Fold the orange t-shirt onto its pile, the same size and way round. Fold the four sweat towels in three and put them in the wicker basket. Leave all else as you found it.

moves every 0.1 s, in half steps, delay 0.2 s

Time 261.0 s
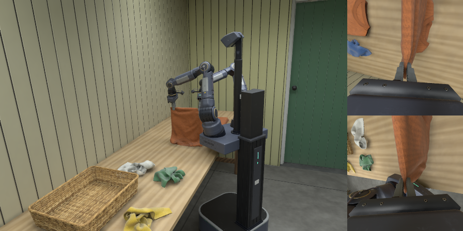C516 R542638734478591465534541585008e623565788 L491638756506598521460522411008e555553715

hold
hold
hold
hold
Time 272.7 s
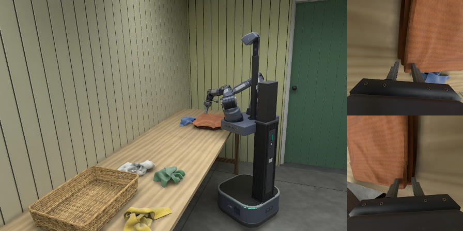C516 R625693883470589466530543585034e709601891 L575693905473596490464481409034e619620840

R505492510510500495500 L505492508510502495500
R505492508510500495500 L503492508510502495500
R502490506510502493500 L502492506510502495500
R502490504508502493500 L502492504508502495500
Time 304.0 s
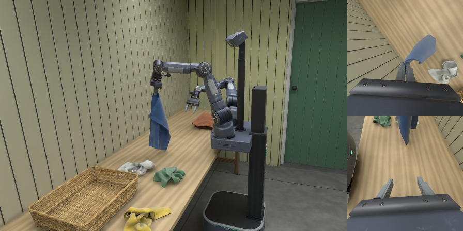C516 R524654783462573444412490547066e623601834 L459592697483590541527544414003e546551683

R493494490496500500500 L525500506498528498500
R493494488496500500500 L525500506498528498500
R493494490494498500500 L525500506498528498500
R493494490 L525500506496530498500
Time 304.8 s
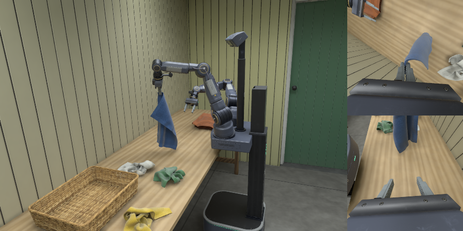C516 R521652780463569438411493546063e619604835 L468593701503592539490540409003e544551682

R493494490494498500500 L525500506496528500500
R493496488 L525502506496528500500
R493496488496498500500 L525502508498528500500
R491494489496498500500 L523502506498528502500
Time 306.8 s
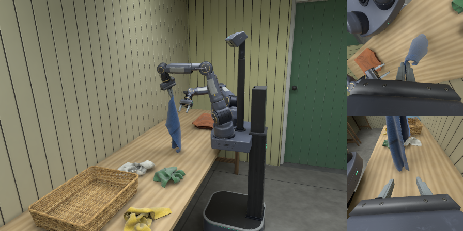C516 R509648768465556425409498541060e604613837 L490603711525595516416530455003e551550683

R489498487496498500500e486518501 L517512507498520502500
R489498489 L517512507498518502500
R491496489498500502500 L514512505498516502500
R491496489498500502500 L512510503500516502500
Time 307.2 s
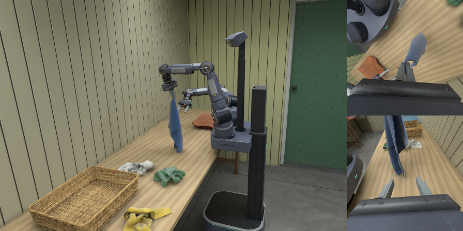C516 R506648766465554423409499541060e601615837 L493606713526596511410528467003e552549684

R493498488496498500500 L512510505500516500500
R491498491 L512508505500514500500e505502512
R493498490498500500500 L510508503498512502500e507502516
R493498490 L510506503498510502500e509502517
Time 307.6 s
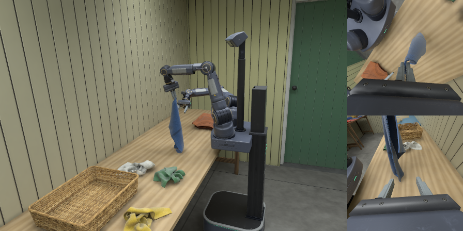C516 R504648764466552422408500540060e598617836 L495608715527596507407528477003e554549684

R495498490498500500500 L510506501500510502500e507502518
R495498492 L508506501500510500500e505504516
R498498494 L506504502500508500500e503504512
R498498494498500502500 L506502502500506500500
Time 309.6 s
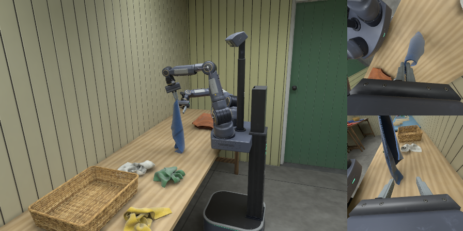C516 R501647762465550421408500540060e595618836 L498611717526597503404526489003e557550688

R507474459502504498500
R505472454502506498496
R501476454502506500493
R499482454502506500500
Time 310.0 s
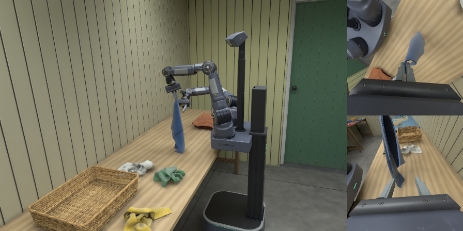C516 R502643755464551422409500542052e594614835 L498611717526597503404526489003e557550688

R497484456502506500496
R495488458502508500500
R493492458502508500500
R491496459
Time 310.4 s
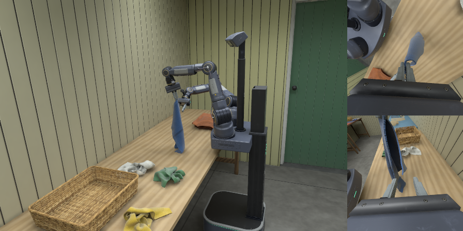C516 R501639746460552424411500546044e591606832 L498611717526597503404526489003e557550688

R489500459502504498500
R485504461
R485510461500502500497
R483520463
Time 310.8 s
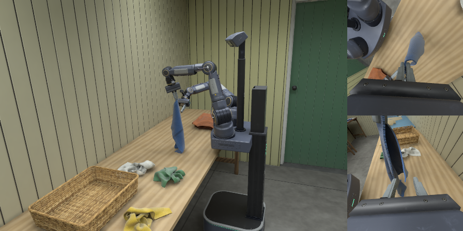C516 R499639738458554427413500550044e587600829 L498611717526597503404526489003e557550688

R483526465
R484526471
R486524475
R489518481
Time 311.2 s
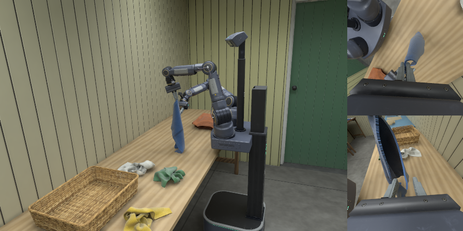C516 R495643731458553427414501550041e579599825 L498611717526597503404526489003e557550688

R493512486
R498506494
R500502496
hold
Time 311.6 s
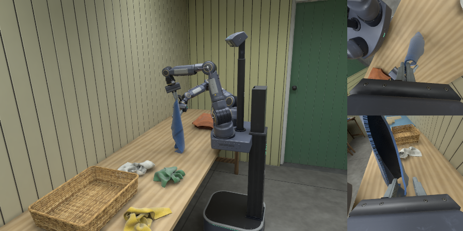C516 R493647728458553427414501550041e574600823 L498611717526597503404526489003e557550688

hold
R502498500500500500460
hold
hold
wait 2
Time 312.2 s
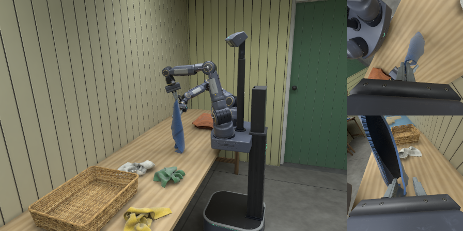C516 R492647728458553427414501550041e574600823 L498611717526597503404526489003e557550688

hold
hold
hold
hold
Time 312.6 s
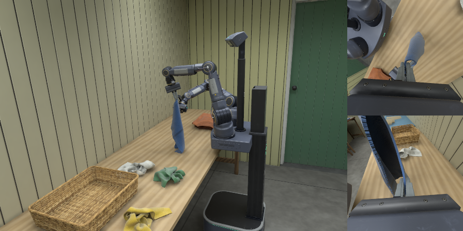C516 R492647728458553427414501550003e574600823 L498611717526597503404526489003e557550688

hold
R502498500502498500500 L502498498500504500500
R500498502504498502500 L502498498500508502500
R498496504506496502500e498504500 L502498500502512502500
R499496508508496499500 L504496502502514502500e503502512
R499496512508494499500 L504494502500516502500e506506522
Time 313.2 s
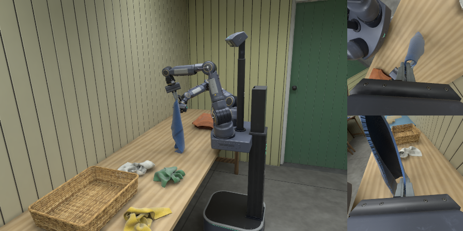C516 R492647728458554427413500550003e574600822 L498611717526597502404526491003e557550688

R499494516510494499500 L504494504500520504500
R499492518512492499500 L504494506502524504500
R497490518512492499500 L504494504502526504500e503502512
R496490522514490499500 L504494504502530504500e508506521
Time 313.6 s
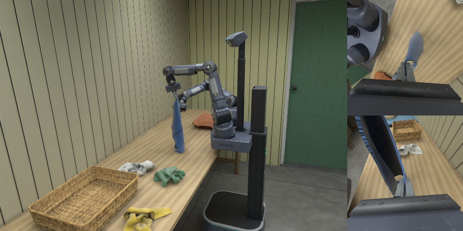C516 R492647731461558429411497546003e574600822 L498610717524597500403524503003e558550690

R496488526516490499500 L505494508502532504500
R496486526516490499500 L505492510502532504500e507506516
R496486526516490499500 L505492508502532504500e512506523
R496486528516488499500 L507492510502534504500e514508527
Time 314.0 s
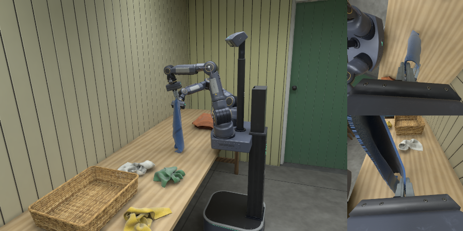C516 R491645736466565432408494540003e574598821 L499609719521598497405522523003e560550692

R496484530516488499500 L507492512502534504500e514508523
R496484530518488499500 L507494512502534504500e511506513
R498484528518490499500 L507494510502532504500e511504511
R498484528516490499500 L507494510502532504500e513506517
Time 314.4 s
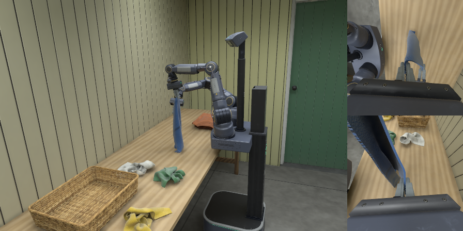C516 R490642742472573438406491532003e573595820 L500608721518598494413518545003e563552697

R496482530516490499500 L505492512502532504500e516508521
R496480532516488499500 L505492514500534506500e516508521
R496482530516488499500 L507494514502534504500e513506513
R496482532516490499500 L507494514502534504500e513506511
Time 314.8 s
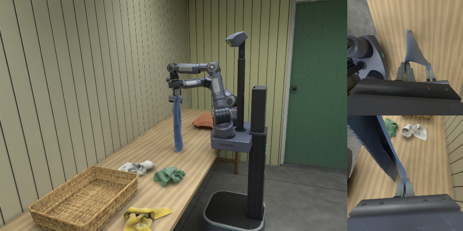C516 R489639749477580445403489523003e572592817 L501606724513599492425515565003e566553700

R496480532516490499500 L505494512502532504500e513506513
R497480534516490499500 L507492514502532506500e513504509
R496480532518488501500 L507492514502532504500e513504509
R497478534518488503500 L507492514502532504500e511508513
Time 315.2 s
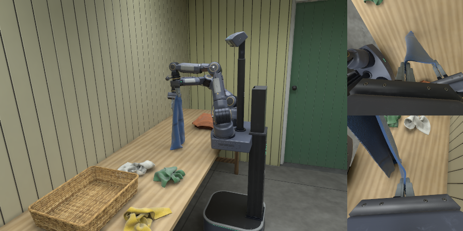C516 R488635756482586453402488514003e570589814 L502606727508599491442512581003e569554702

R495476534518488505500 L507494516502530502500e505506510
R495478536519488507500 L507494518504528500500e500502502
R495476536521488508500 L505494518504526500500e496498498
R495474536521488508500 L505494520504526500500
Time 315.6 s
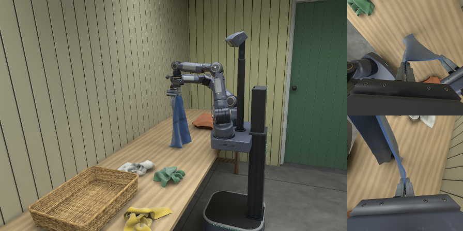C516 R487630763485591462401485504003e569587812 L503604731504600491462510592003e572555704

R495472536521488508500 L505494520504528500500
R497472538521488508500 L504494522504528500500
R495472540521486508500 L504494522504528500500
R495470540519486509500 L504494524502528500500
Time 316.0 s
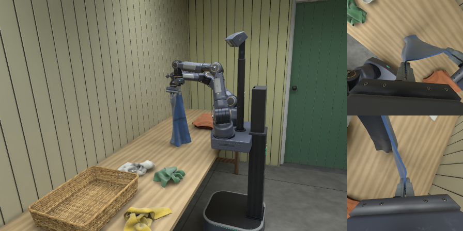C516 R485625771482595474402480493003e570583810 L504603735503600493480508598003e571554703

R495470540519488509500 L504492524502528500500
R495468540521488508500 L504494526504528502500
R495466540521488508500 L504494524504526502500
R495468538519488507500 L504494524504526500500
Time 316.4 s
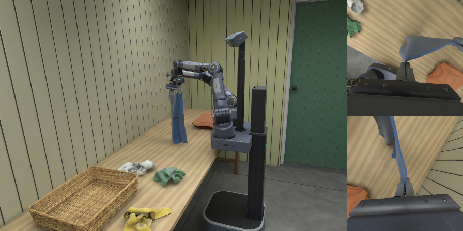C516 R484620780478596485405476481003e571580808 L504602741502600494500506600003e570554703

R497468538519488507500 L502494524502526500500
R497468536519490507500 L502494524502524500500
R497468536517490509500e504496500 L502496524504522500500
R496472532515490507500 L502496522504522500500
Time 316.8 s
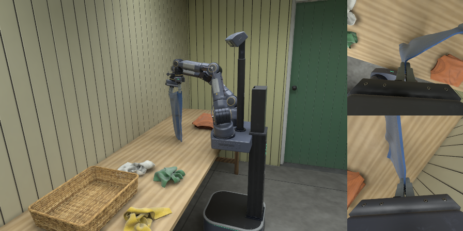C516 R483613789474597496408474470003e572577806 L504601746500600496519504598003e568555704

R496474532515490507500 L502496522502520500500
R498474528514492505500 L503494518502518500500
R498476526512494505500 L503496516502516500500
R498478524510494505500 L503496514502516500500
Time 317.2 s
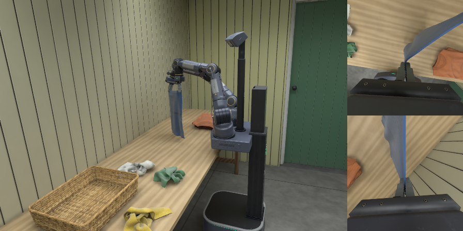C516 R482607796469595505412474461003e573576806 L504601752500600498534502594003e565556705

R498480522510494505500 L503496514502514500500
R499482520510494503500 L503496510502512500500
R499482516508494503500 L501498508502510500500
R499484514508496503500 L502498506500510500500
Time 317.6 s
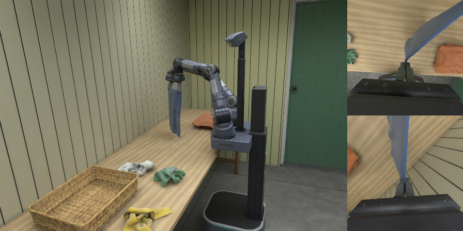C516 R481603802466594510415474455003e574575805 L505600756500600499544501590003e564557706

R499488512506496504500 L502498506500508500500
R499490510506498502500 L502498502500506500500
R499492508504498502500 L502498500500504500500
hold
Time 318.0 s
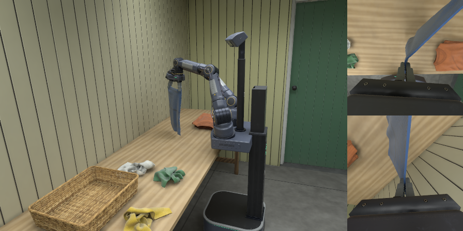C516 R481600805464592514417475450003e575574805 L505600758500600500551500586003e563558707

R500498502
hold
hold
hold
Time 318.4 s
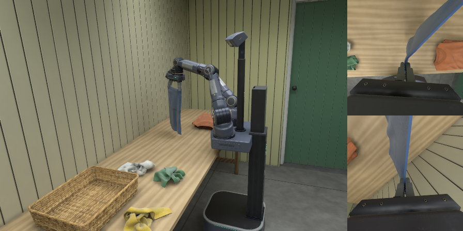C516 R481600806463592514418475449003e575574805 L505600759499600501553500585003e562558708

hold
hold
hold
hold
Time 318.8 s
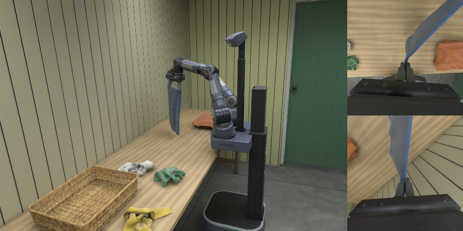C516 R481600806463592514418475449003e575574805 L505600759499600501553500585003e562558708

hold
hold
hold
hold
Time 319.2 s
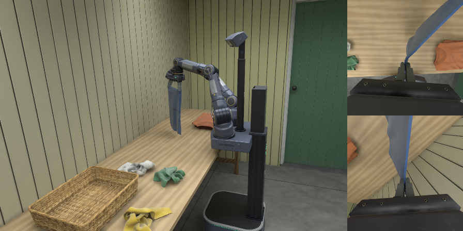C516 R481600806463592514418475449003e575574805 L505600759499600501553500585003e562558708

hold
hold
hold
hold
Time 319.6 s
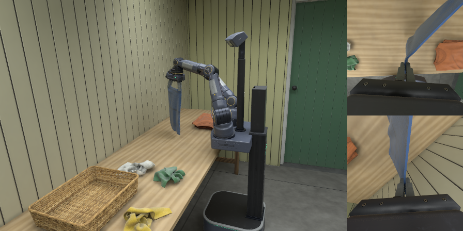C516 R481600806463592514418475449003e575574805 L505600759499600501553500585003e562558708

hold
hold
hold
hold
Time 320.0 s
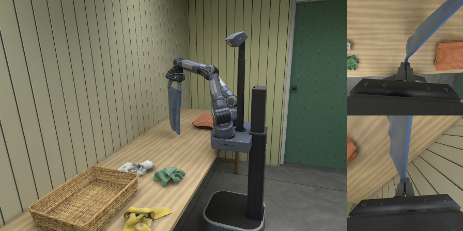C516 R481600806463592514418475449003e575574805 L505600759499600501553500585003e562558708

hold
hold
hold
hold
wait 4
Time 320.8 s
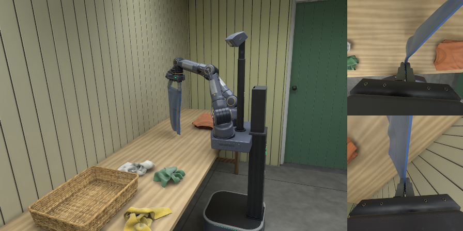C516 R481600806463592514418475449003e575574805 L505600759499600501553500585003e562558708

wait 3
B500501500
B500507500
B500520500
B500535500
B500548500
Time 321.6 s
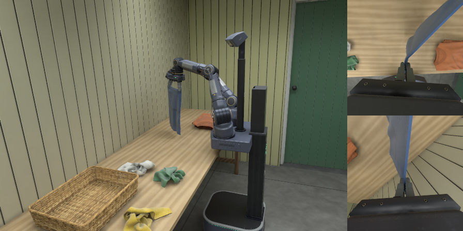C516 R480600806463592514418475449003e574574804 L504600759499600500553500585003e562558707

B499556500
B499562499
L504498496 B500563499
B500561500
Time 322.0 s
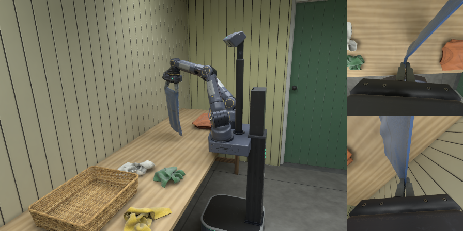C516 R473599788463592515418475449003e567574787 L497600741499600501553500585003e555558690

B500554500
B499544500
R504498506 B500532500
B500518500
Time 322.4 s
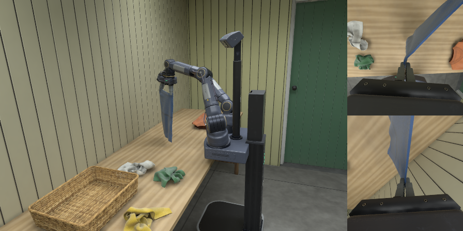C516 R463600765464592515417476449003e557574765 L486600718500600501553499585003e545558667

hold
hold
hold
hold
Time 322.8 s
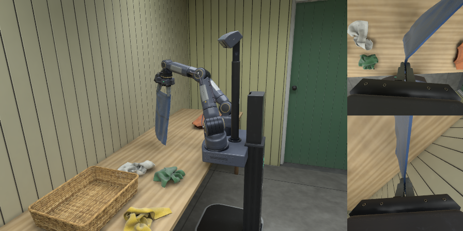C516 R459599757464592515417476449003e554574756 L483600710500600501553499585003e541558659

hold
hold
hold
hold
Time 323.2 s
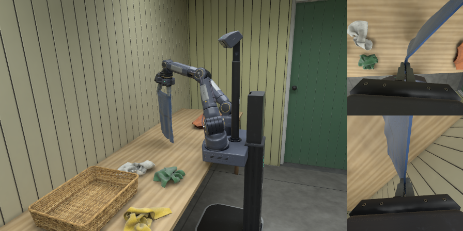C516 R460599758463592515417475449003e554574757 L483600711499600501553500585003e541558660

R502498498500500500500 L502498498500500500500
hold
R504500498 L504502496
R508506499500500500500 L508506497500500500500
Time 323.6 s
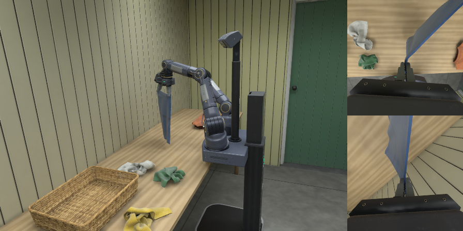C516 R460599758464592514417475449003e554574757 L483599711499600501553500585003e541558660

R514510503498500500500 L514510501
R521516507496500498500 L522516504500502500500
R529522508496500498500 L529522508
R533530510496500496500 L533528510500504500500
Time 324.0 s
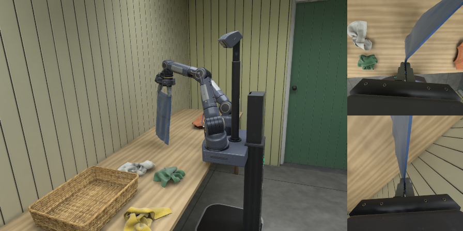C516 R461601758464592514417475449003e555574758 L485601712499600501553500585003e542558660

R539534511494500496500 L537534513
R541538513492500497500 L539540515498504498500
R545542515492500497500 L543542517498504498500
R543544515494500494500 L541544517500506500500
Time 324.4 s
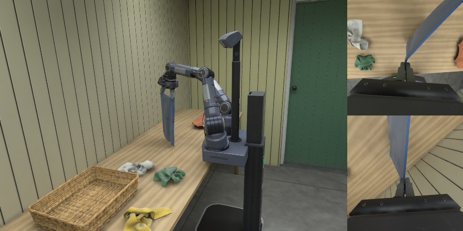C516 R467606761466593511417475450003e562574762 L491607715499600501555500583003e547557660

R541544515496500494500 L539542515
R541544513496500496500e536510521 L539544515500506500500
R541544515498500496500e536510521 L541544517500506500500
R539544515498500496500 L539544517500506500500
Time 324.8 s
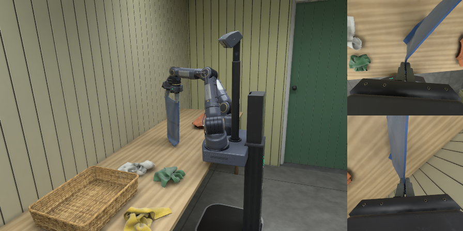C516 R476616765469595506416475452003e571574767 L499616719500600500558500582003e553558661

R539546515498500494500 L539546517500506500500
R539544513498500494500 L537546515502506500500
R539546515498500494500 L537546515502506500500
R539546515498500496500 L537544515500504500500e523516516
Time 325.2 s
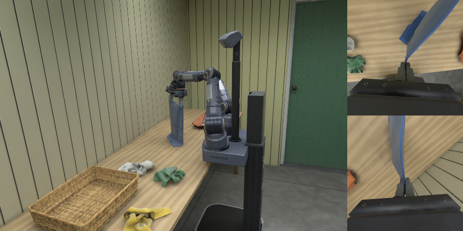C516 R484625769471596504415477452003e579576770 L507626723500600500561500579003e557559663

R539546515498500496500 L537546515500504500500e524518520
R537544515498500496500 L537546515500506500500
R537546515496502494500 L537546515502506500500
R537548515 L537548515500506500500
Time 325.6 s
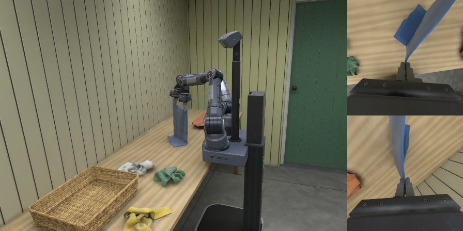C516 R492636772474597502414478453003e585577772 L515636727500600500564500577003e562562666

R537550515498500496500 L537548515500506500500
R537548515498500496500e521520514 L535550515500506500500
R535548513498500494500 L535548513502506500500
R535550515498500494500 L535550513500506500500
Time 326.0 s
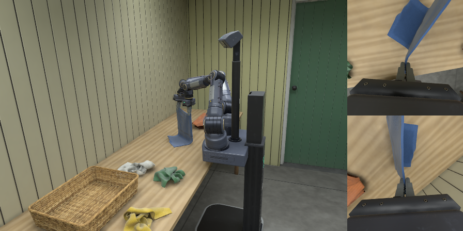C516 R499646776477597500413480454003e590579774 L522646730500600500567500574003e566565669

R535550515498500494500 L535548513500506500500
R535550513 L535552515500506500500
R533548514498500496500 L533550514502506500500
R533550516498500494500 L533550514502506500500
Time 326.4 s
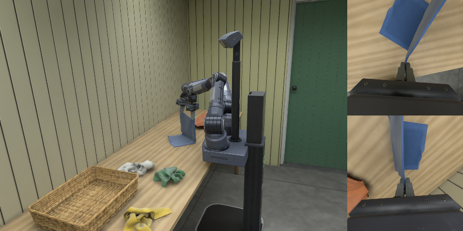C516 R507657779481598498413482455003e594583777 L529657734500600500570500572003e569569672

R531550516498500494500 L531550514500506500500
R529548514 L531548512e516530521
R525542510498500496500 L527542510500504500500e515528519
R523536508 L523536508502504500500e511524515
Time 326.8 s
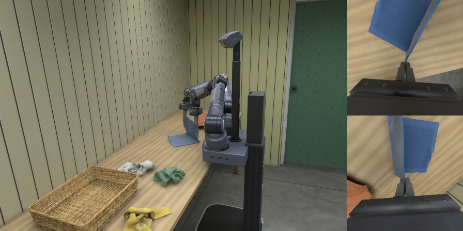C516 R513667783484599496412484455003e597586779 L536667737500600500573500569003e572574676

R519532509500500496500 L519532507502504500500
R515526507500500498500 L516526505500504500500
R512520505500500498500 L512520503
R510514503e505516508 L510516501
